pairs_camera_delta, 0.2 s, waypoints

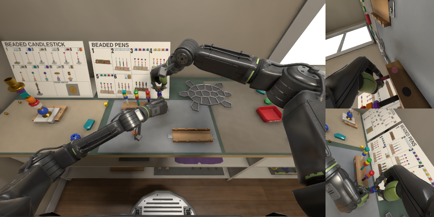R -15 -91 600, 0 65 76, -79 -47 40, 0, tips 6 40 123, 25 53 125, 7 45 76, -10 40 68, -21 39 61. L -16 -32 661, 1 -46 89, -100 1 1, 0, tips 11 -38 124, 16 -56 125, 7 -45 63, -10 -43 56, -22 -42 51. Base. Head 0 50. Camera 560, 0 -64 -77

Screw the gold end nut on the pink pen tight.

R: position x=+0 y=+0 z=+1 thumb thumb_x=+10 thumb_y=+6 thumb_z=-1 index index_x=-3 index_y=-8 index_z=-3 middle middle_x=+0 middle_y=+0 middle_z=+0 ring ring_x=+0 ring_y=+0 ring_z=+1 little little_x=+0 little_y=+0 little_z=+0 | L: position x=-1 y=+5 z=+6 rotation rx=-0.8 ry=-0.5 rz=+0.3 thumb thumb_x=+5 thumb_y=-29 thumb_z=-13 index index_x=+6 index_y=+28 index_z=-15 middle middle_x=+0 middle_y=+0 middle_z=+0 ring ring_x=+0 ring_y=+0 ring_z=+0 little little_x=+0 little_y=+0 little_z=+0 | base forward=+0 left=+0 turn_left=+0.0
